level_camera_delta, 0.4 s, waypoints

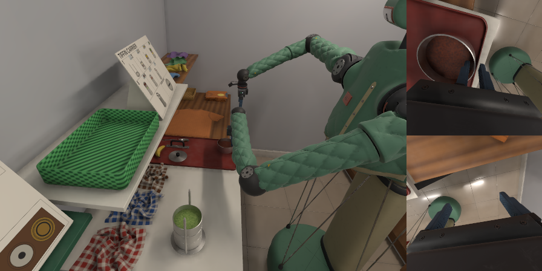R 284 668 1474, 0 100 0, 12 0 99, 110. L 212 781 1115, 0 100 0, 99 0 -12, 22. Base. Camera 827, 1 54 84, 100 -2 0

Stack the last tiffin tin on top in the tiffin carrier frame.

R500500500 L500500500500500500478 B500500500
